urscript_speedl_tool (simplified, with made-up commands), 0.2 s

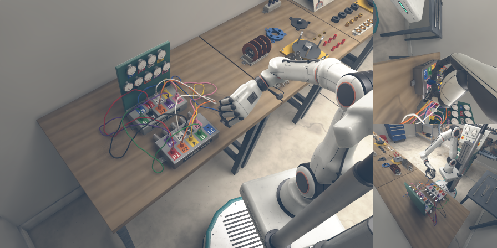R 184 949 724, -68 70 23, -35 -3 -94, 0, tips 23 49 155, 34 77 157, 9 63 93, -14 59 83, -31 58 75. Base. Camera 1059, 4 82 57, 100 -5 0

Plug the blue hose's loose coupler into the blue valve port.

speedl(in_tool([-0.091, 0.120, -0.003, -0.02, -1.07, -0.01]), a=5)
rq_move(255)
set_thumb([0.007, 0.010, -0.009])
set_index([0.000, 0.000, 0.000])
set_middle([0.000, -0.002, -0.005])
set_ring([0.000, 0.000, 0.000])
set_little([-0.002, 0.000, -0.006])
set_base([0.000, 0.000, 0.00])
